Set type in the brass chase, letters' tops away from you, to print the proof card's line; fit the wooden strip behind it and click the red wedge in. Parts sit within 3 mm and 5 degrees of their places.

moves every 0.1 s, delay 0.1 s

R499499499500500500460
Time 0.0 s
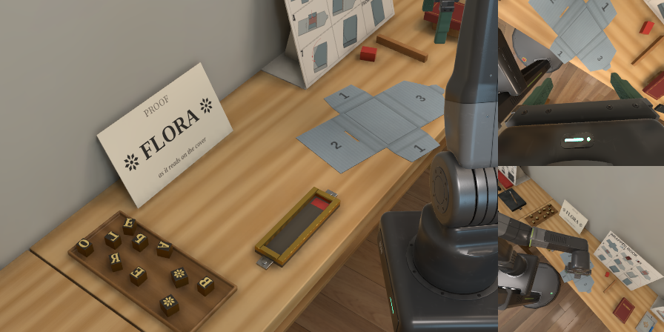C544 R589696551500600500499500600110e581594469

R495500495500500500460
R489501489500499500460
R480502479500498500500
R470504470500497500500
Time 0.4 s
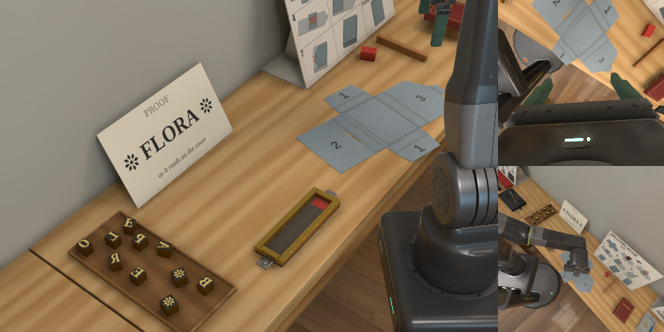C544 R586697548500600500498500600110e581594467

R462504463501496500500
R458505459500495500460
R456506457500495501460
R455507456500495501500
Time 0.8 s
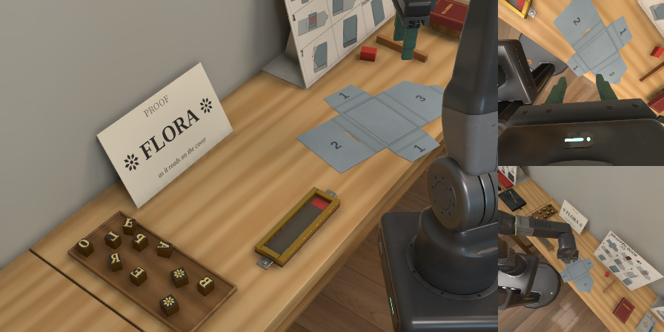C544 R569699532501600500492500600045e579592455

R455506456499495500500
R455506456499496500500
R455507456500496501500
R455507456500495501500
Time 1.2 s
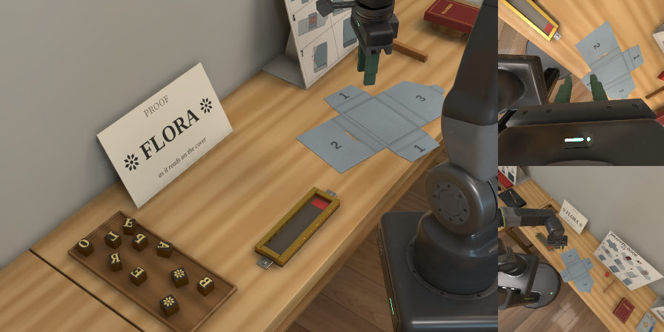C544 R549702513501600500485500599034e580590445

R455508456499495501500
R454508457499495501500
R455508457499495501500
R455508456499495501500
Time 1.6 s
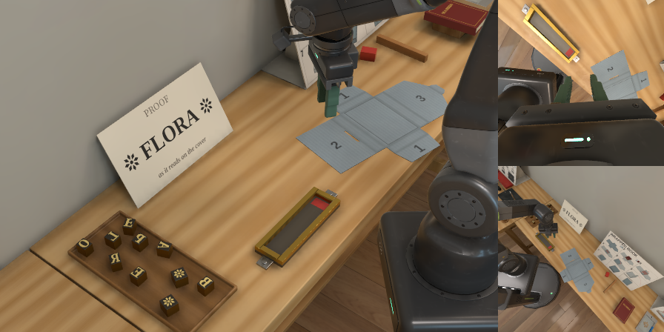C544 R530705495501600501478499597034e580590442

R455509456499495501500
R454509457499496501500
R454509457499496501500
R454510457499495501500
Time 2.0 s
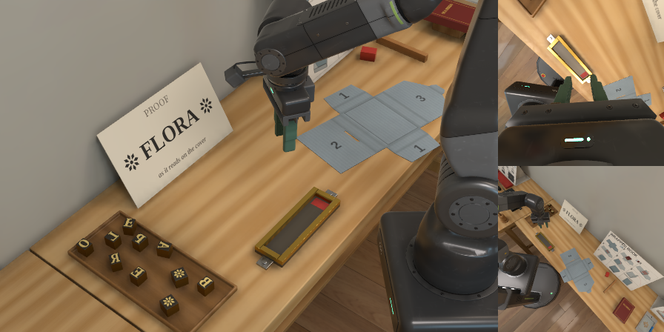C544 R510709476501600501471500596034e573591442

R454511457500495501500
R455512457500495501500
R456513457499495500500
R456515457499495500500
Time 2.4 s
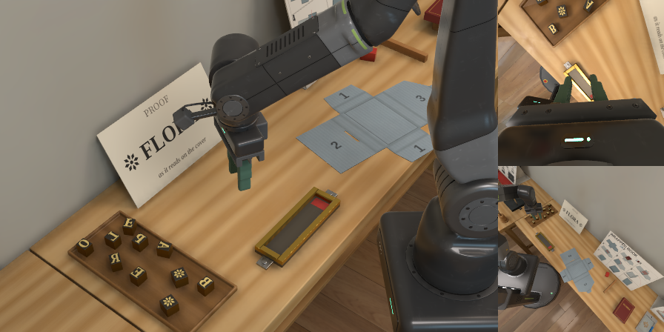C544 R490714458500600501464499593034e559593440

R459516461499496501500
R464517466499497501500
R473517475499497501500
R482516484
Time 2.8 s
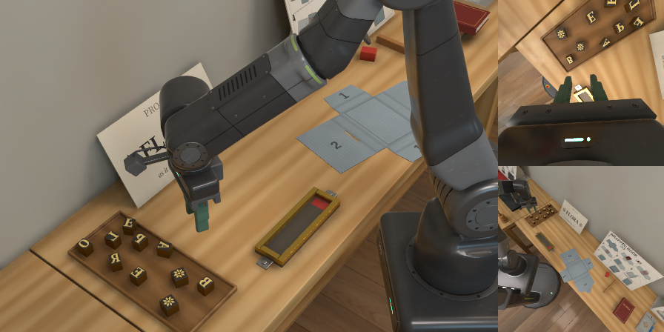C544 R474722442501600501459500591034e542599434

R491511492
hold
hold
hold
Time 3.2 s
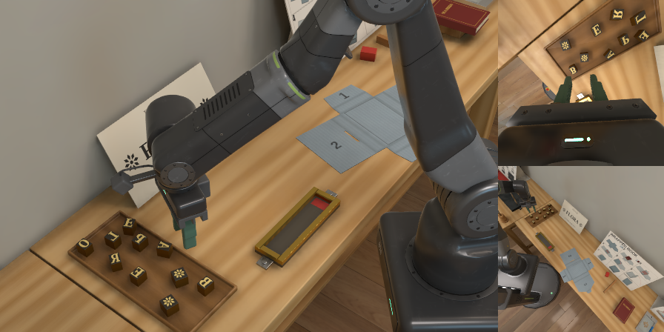C544 R470726439500600500458500591034e536602432

R501500500
hold
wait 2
R500506501
R497514501
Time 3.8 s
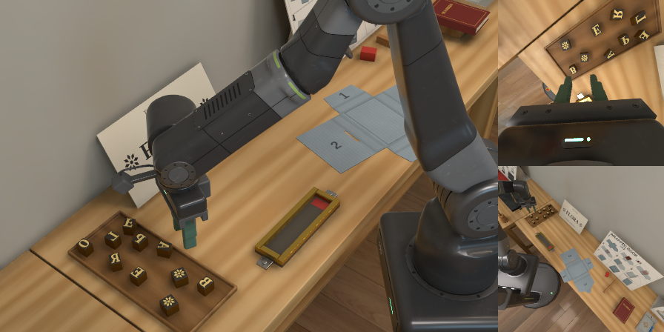C544 R470726439500600500458500591034e536602432

R493526502
R491535502
R493533502
R495524501
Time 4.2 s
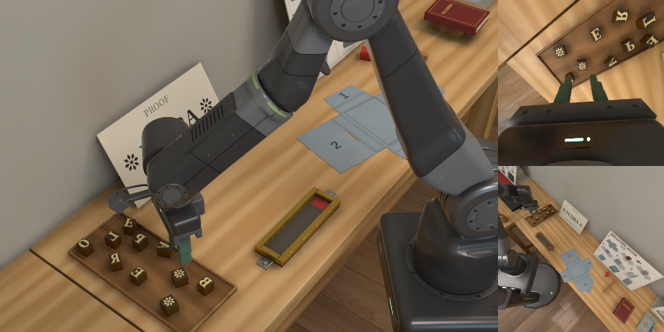C544 R467739440500600500458500591034e527607431

R498511501
hold
R501499500
hold
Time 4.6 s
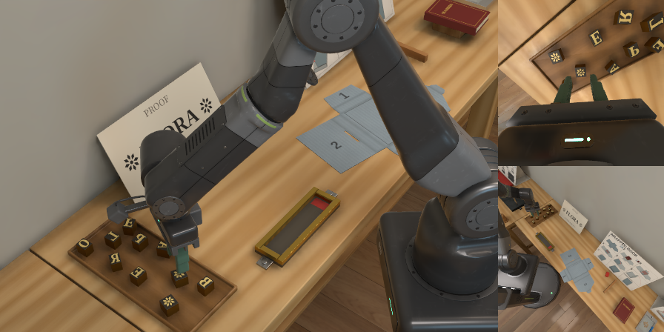C544 R466743440500600500458500591034e521611431

R501500500
R501504500500499500500
R501508499
R500516499
R501521500
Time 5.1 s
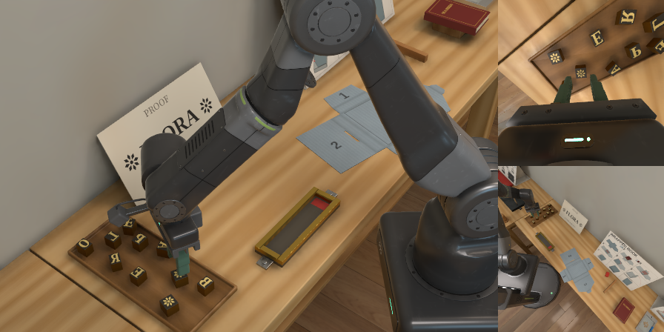C544 R466745440500600500457500590034e520612430

R501519500
R501513500
R501506500
hold
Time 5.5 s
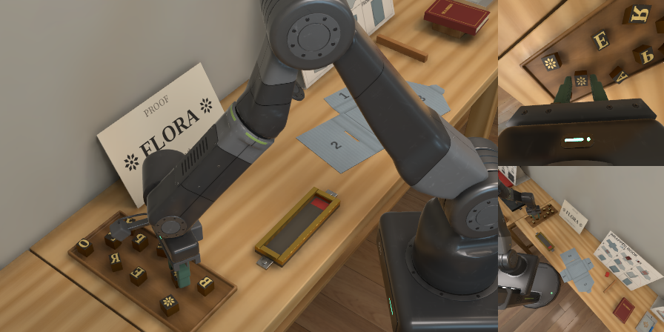C544 R466753440500600500457500590034e514617429

hold
R501499500500500500479
hold
hold
hold
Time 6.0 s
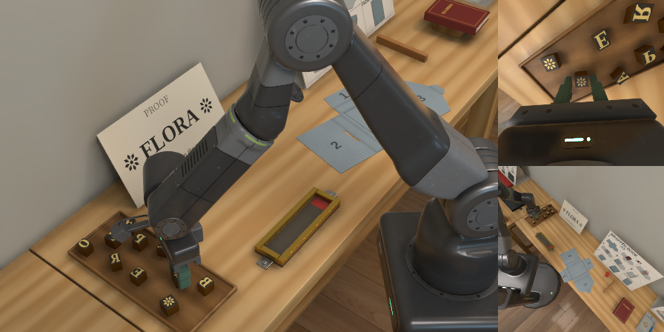C544 R466753440500600500457500590033e514617429

hold
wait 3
R501494500
R502488501
R504480502500498500500
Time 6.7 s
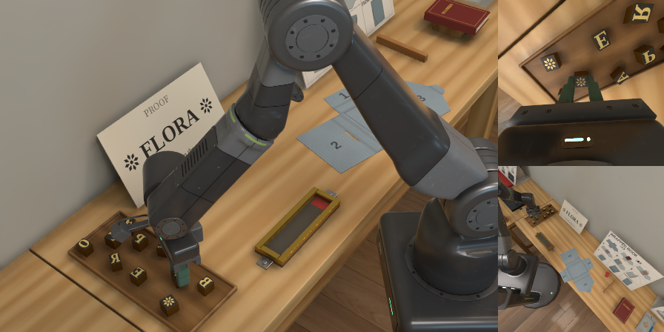C544 R466753440500600500457500590023e515616430

R510475504500496500500
R525478510500491500500
R539485516500485500500
R546491519500482500500
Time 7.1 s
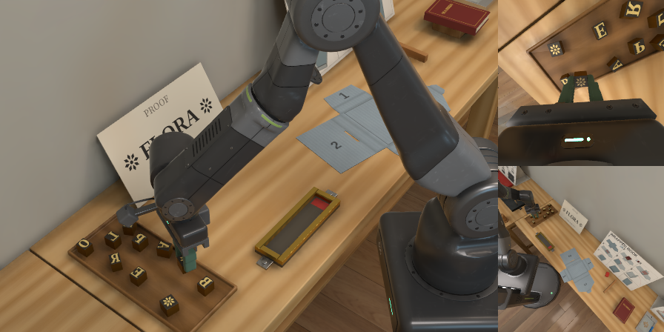C544 R471744442500600500450500587023e523609431

R547495519500482500500
R543498517500483500500
R537501515501485500500
R527505510501490499500
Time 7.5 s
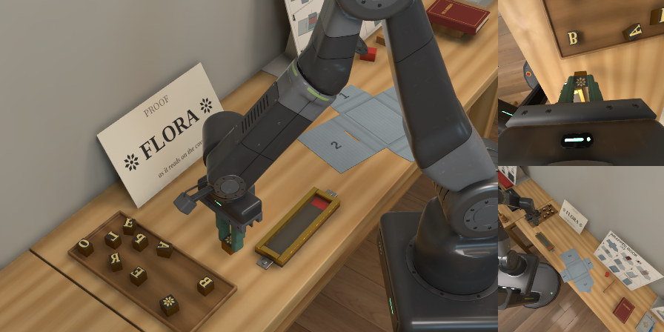C544 R490742449499600500429500570023e534602436

R517506506500494499500
R508504503500497500500
R503501501
hold
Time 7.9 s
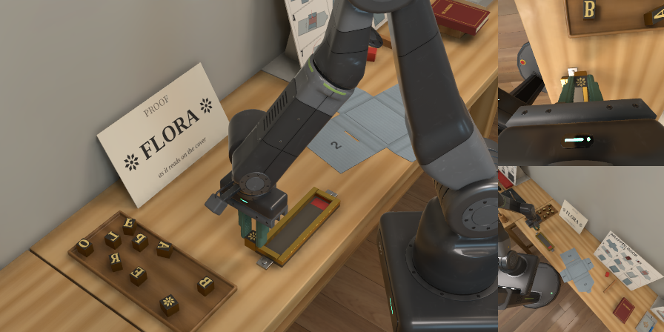C544 R499744453500600500422500562023e536602437

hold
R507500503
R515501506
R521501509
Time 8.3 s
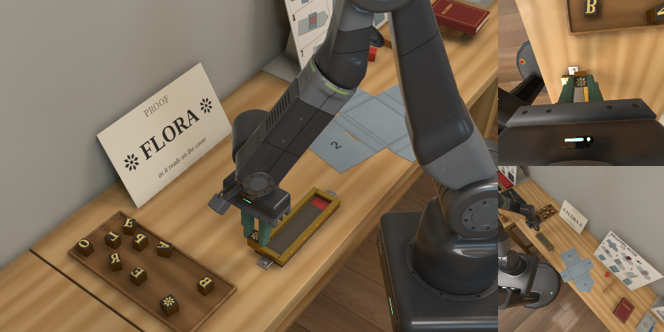C544 R501744453500600500422500562023e536602437

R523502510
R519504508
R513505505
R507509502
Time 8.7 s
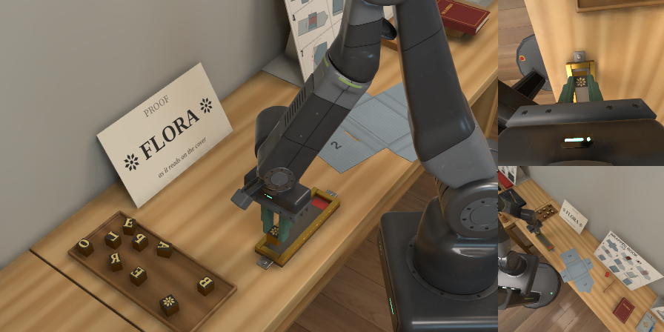C544 R509746457500600500422500562023e538601440

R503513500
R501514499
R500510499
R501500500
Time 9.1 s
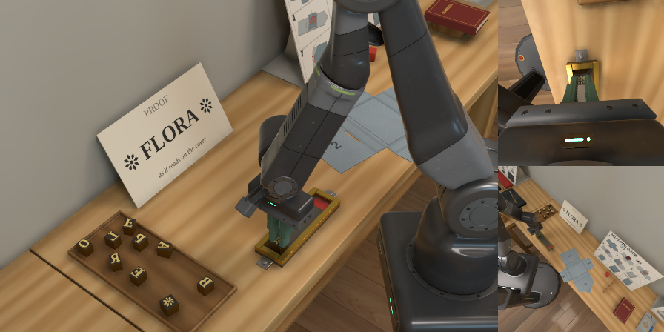C544 R510750457500600500422500562013e533603440

hold
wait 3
R500499500500500500521
R500498500
R500497501
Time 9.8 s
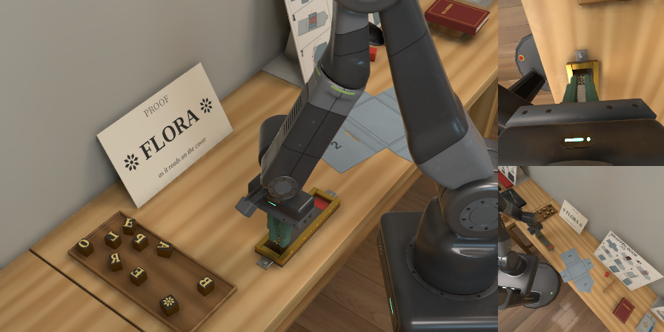C544 R510750457500600500422500562014e533603440

hold
hold
R500504499
R501508499
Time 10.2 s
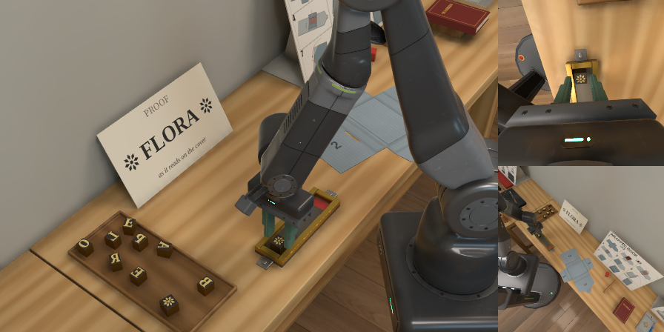C544 R510750457500600500422500562034e533603440

R501508500
R500505500
R500503500
hold
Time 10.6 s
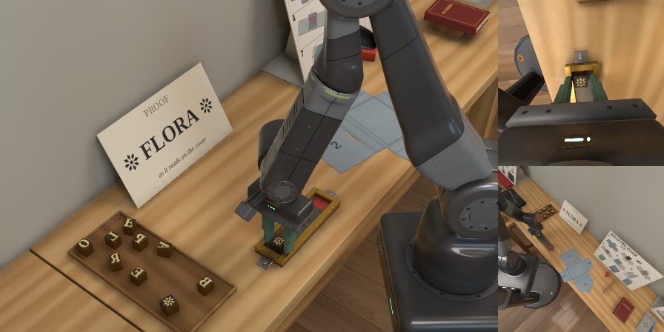C544 R510753457500600500422500562034e530605440

hold
R501499500500500500479
hold
hold
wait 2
